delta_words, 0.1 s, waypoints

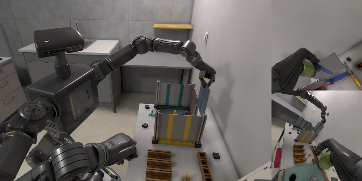R -37 455 369, 23 94 25, 63 -34 69, 17, tips 15 31 124, 24 63 125, 6 63 125, -10 40 66, -21 40 59. L 370 439 807, 7 100 -3, -99 7 11, 0, tips 14 -39 124, 23 -52 126, 5 -53 125, -10 -43 56, -21 -39 53. Base. Camera 793, 0 50 87, 100 0 0

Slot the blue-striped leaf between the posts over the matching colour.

R down 1 near 1 tipaway 0 open 1t500499500i500501500m500500500r500500500l500500500 L right 1 down 82 near 1 tipaway 2 tipleft 2t502485494i498508497m500507496r500500500l501500500 B500500500
